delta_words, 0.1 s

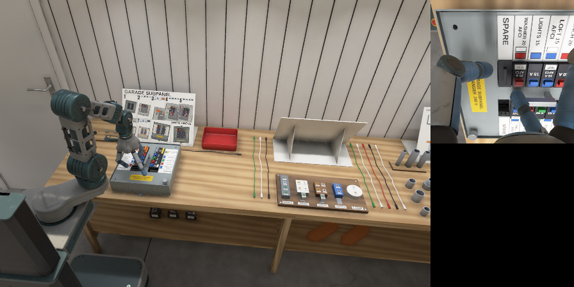R -395 1021 1057, 1 100 -2, 77 0 64, 42, tips 0 -30 157, 124 0 138, 0 30 157, -124 0 138. Base. Camera 1939, 1 65 76, 100 -1 0

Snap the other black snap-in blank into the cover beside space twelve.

R left 39 away 38 cw 1 open 1t500500500i500500500r500500500 B500500500
